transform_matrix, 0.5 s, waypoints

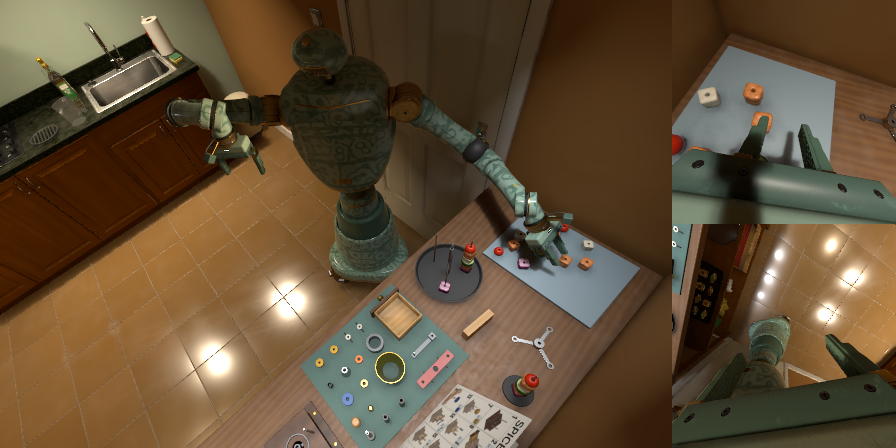R 364 -240 1280, 0 0 -100, 0 -100 0, 110. L 428 723 942, 42 57 -71, 81 -59 1, 43. Base. Camera 1042 301 1980, -55 -24 -80, -16 97 -19
right matrix: 1.000 -0.001 -0.004 0.364 -0.001 -1.000 0.002 -0.240 -0.004 -0.002 -1.000 1.280; gripper: 0.110
left matrix: 0.411 0.811 0.417 0.428 0.578 -0.585 0.569 0.723 0.705 0.007 -0.709 0.942; gripper: 0.043
base: 0.000 0.000 0.000

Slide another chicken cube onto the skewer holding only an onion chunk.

right matrix: 1.000 -0.001 0.000 0.365 -0.001 -1.000 0.000 -0.240 0.000 0.000 -1.000 1.280
left matrix: 0.413 0.810 0.416 0.416 0.579 -0.586 0.567 0.754 0.703 0.007 -0.711 0.922
